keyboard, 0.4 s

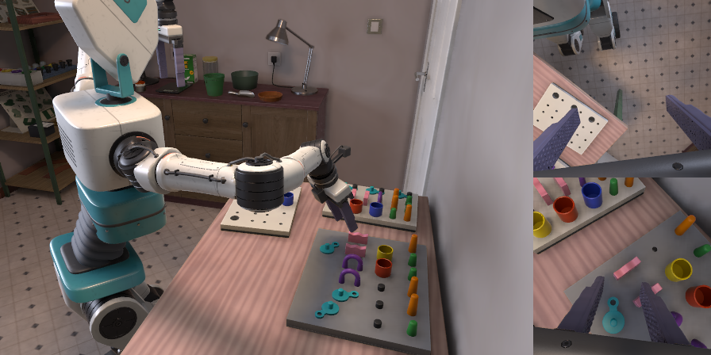R 217 650 1020, 40 89 22, 48 0 -88, 54. L -304 341 1387, 0 100 0, -56 0 83, 128. Camera 1555, 0 45 89, 100 0 0

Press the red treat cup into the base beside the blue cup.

R> d52 f4 s82 e2
